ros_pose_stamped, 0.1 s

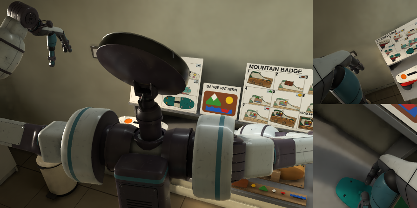R 609 -194 30, 1 0 -100, 97 -23 1, 10, tips 25 37 133, 26 79 135, 9 54 93. L 454 521 682, 0 0 -100, -100 0 0, 119, tips 21 14 152, 30 -130 154, 6 -130 154. Base. Camera -634 -244 1216, 79 26 -56, 24 -97 -10
right_pose: {position: {x: 0.6091, y: -0.1938, z: 0.0302}, orientation: {x: 0.786, y: 0.619, z: 0.002, w: 0.004}}
right_gripper: {position: 0.0096}
right_thumb: {thumb_x: 0.0246, thumb_y: 0.0368, thumb_z: 0.1333}
right_index: {index_x: 0.0262, index_y: 0.0792, index_z: 0.1355}
right_middle: {middle_x: 0.0087, middle_y: 0.0544, middle_z: 0.0927}
left_pose: {position: {x: 0.4540, y: 0.5213, z: 0.6816}, orientation: {x: 0.707, y: -0.707, z: 0.001, w: 0.001}}
left_gripper: {position: 0.1190}
left_thumb: {thumb_x: 0.0214, thumb_y: 0.0135, thumb_z: 0.1519}
left_index: {index_x: 0.0299, index_y: -0.1296, index_z: 0.1536}
left_middle: {middle_x: 0.0058, middle_y: -0.1301, middle_z: 0.1545}
base: {forward: 0.0000, left: 0.0000, turn_left: 0.000}

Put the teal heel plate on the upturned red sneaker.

right_pose: {position: {x: 0.6084, y: -0.1936, z: 0.0271}, orientation: {x: 0.786, y: 0.618, z: 0.002, w: 0.004}}
right_gripper: {position: 0.0100}
right_thumb: {thumb_x: 0.0245, thumb_y: 0.0367, thumb_z: 0.1333}
right_index: {index_x: 0.0262, index_y: 0.0791, index_z: 0.1350}
right_middle: {middle_x: 0.0087, middle_y: 0.0541, middle_z: 0.0925}
left_pose: {position: {x: 0.4539, y: 0.5212, z: 0.6818}, orientation: {x: 0.707, y: -0.707, z: 0.000, w: 0.001}}
base: {forward: -0.0001, left: -0.0001, turn_left: 0.000}
